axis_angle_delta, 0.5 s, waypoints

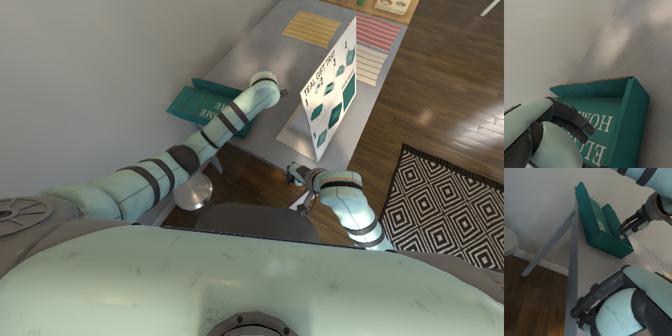R 274 -101 886, -1 -1 -100, 84 54 -1, 0, tips 11 39 100, 20 40 104, 3 40 105. L 533 65 893, 0 0 -100, -75 -66 0, 39, tips 12 -13 104, 17 -66 105, 3 -65 105. Base. Head 6 63. Camera 91 5 1400, 38 5 -92, 10 -100 -1

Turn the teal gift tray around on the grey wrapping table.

right position: 0.0 0.1 0.0; rotation: -0.87 -0.50 0.02 0.1; gripper: 0.0; thumb: -0.5 -0.2 0.1; index: -0.1 -0.2 -0.1; middle: -0.1 0.2 0.1
left position: -9.0 15.1 0.0; rotation: 0.01 -0.01 -1.00 30.8; gripper: 3.9; thumb: 0.0 0.0 0.0; index: 0.0 0.0 0.0; middle: 0.0 0.0 0.0
base: 0.0 0.0 0.0
